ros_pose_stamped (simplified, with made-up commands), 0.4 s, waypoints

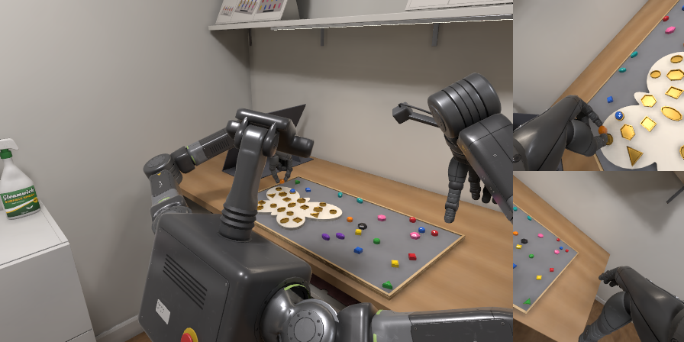R 435 -275 245, 0 0 -100, 100 0 0, 96, tips 15 -12 123, 21 106 124, 4 106 125, -13 107 122, -28 104 102. L 596 384 60, 1 0 -100, -96 28 -1, 5, tips 15 -33 124, 15 -62 125, 6 -44 67, -10 -42 60, -21 -40 54. Base. Camera -215 -515 561, 57 73 -36, 77 -63 -6
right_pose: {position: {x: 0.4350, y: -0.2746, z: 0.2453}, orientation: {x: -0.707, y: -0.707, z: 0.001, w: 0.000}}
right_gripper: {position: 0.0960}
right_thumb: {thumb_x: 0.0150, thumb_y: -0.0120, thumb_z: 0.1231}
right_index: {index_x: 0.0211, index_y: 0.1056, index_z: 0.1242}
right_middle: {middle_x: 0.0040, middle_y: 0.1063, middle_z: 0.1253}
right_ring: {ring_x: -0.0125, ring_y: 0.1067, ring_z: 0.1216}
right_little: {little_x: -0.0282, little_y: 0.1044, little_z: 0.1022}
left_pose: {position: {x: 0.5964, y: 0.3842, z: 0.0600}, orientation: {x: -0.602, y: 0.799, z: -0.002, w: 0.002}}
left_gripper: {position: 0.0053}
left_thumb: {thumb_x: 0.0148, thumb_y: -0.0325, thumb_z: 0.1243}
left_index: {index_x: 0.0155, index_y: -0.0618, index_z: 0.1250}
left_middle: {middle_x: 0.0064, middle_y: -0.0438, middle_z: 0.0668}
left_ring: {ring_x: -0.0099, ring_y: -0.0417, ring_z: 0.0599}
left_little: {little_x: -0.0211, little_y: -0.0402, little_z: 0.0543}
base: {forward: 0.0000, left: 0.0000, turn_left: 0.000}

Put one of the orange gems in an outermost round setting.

right_pose: {position: {x: 0.4355, y: -0.2746, z: 0.2451}, orientation: {x: -0.707, y: -0.707, z: 0.001, w: 0.000}}
left_pose: {position: {x: 0.5910, y: 0.3940, z: 0.0465}, orientation: {x: -0.603, y: 0.798, z: -0.001, w: -0.001}}
left_gripper: {position: 0.0000}
left_thumb: {thumb_x: 0.0150, thumb_y: -0.0365, thumb_z: 0.1232}
left_index: {index_x: 0.0162, index_y: -0.0574, index_z: 0.1236}
left_middle: {middle_x: 0.0063, middle_y: -0.0440, middle_z: 0.0667}
left_ring: {ring_x: -0.0099, ring_y: -0.0418, ring_z: 0.0600}
left_little: {little_x: -0.0211, little_y: -0.0403, little_z: 0.0539}
